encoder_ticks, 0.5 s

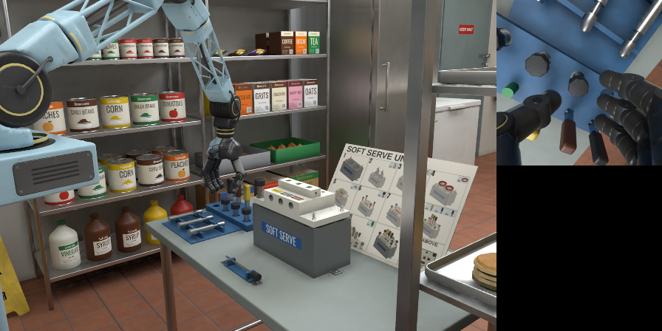R joints -8 56 8 89 -6 36 -89, 773 189 107, -2 5 -100, -29 96 6, 42, tips 0 -33 176, 30 31 178, 0 32 178, -30 31 178. Torso joints 615. Base. Camera -203 -892 527, 69 68 -23, 70 -72 -3
1955,2689,2140,3058,1980,2455,1031,42,0,-33,176,30,31,178,0,32,178,-30,31,178,615,0,0,2048

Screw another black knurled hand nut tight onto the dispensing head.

1957,2731,2140,3045,1977,2422,1035,23,0,-23,176,30,21,178,0,21,178,-30,21,178,615,0,0,2048
